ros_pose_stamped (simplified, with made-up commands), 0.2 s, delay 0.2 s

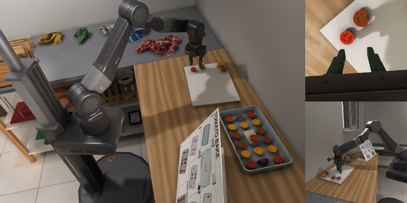R 559 425 84, 0 -1 -100, 93 -37 1, 44. Base. Camera 540 -705 938, -17 69 -71, 99 11 -13
pose: {position: {x: 0.5587, y: 0.4253, z: 0.0843}, orientation: {x: 0.828, y: 0.561, z: 0.000, w: 0.003}}
gripper: {position: 0.0442}
base: {forward: 0.0000, left: 0.0000, turn_left: 0.000}

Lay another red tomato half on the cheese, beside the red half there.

pose: {position: {x: 0.5468, y: 0.4504, z: 0.0585}, orientation: {x: 0.828, y: 0.561, z: 0.001, w: 0.001}}
base: {forward: 0.0000, left: -0.0001, turn_left: 0.000}
